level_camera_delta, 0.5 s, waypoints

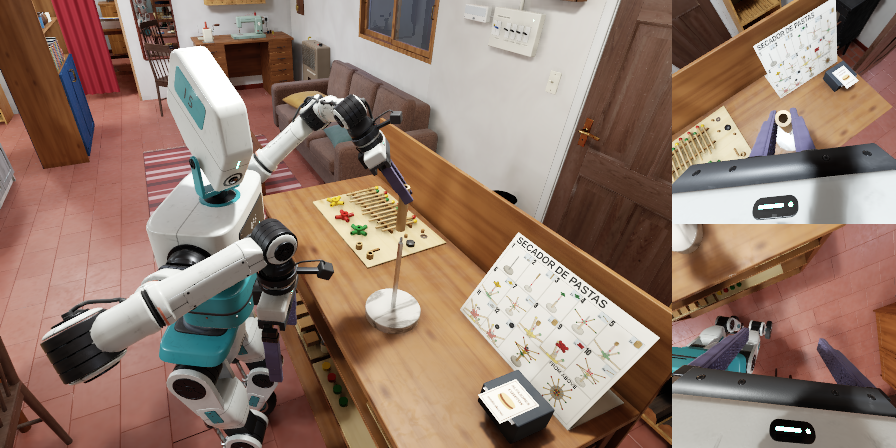R -98 659 540, 0 100 0, -11 0 -99, 128. L 184 520 901, 58 82 -4, -8 1 -100, 24. Base. Camera 949, 0 56 83, 100 -1 0

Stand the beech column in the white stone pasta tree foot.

R500500500 L498545500500500500476 B500500500
